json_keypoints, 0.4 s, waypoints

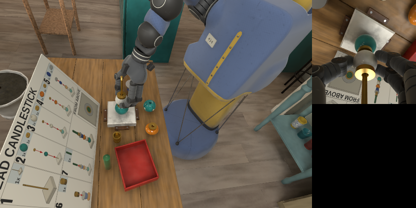R 660 11 119, 34 0 -94, 0 100 0, 38, tips 0 -30 176, 15 29 178, -15 31 178. Camera 862 399 663, -44 -44 -79, -82 54 16
{"arm": {"points": [619.4, 11.5, 232.1, 660.1, -17.4, 119.2, 660.1, 40.3, 119.2], "thumb": [0.0, -30.3, 176.2], "index": [15.2, 29.3, 177.8], "middle": [-15.2, 30.6, 178.4]}}

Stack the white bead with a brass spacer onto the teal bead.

{"arm": {"points": [618.1, 10.7, 226.8, 658.9, -11.3, 113.9, 658.9, 32.8, 113.9], "thumb": [0.0, -29.3, 175.7], "index": [15.2, 28.8, 177.3], "middle": [-15.2, 29.7, 177.9]}}
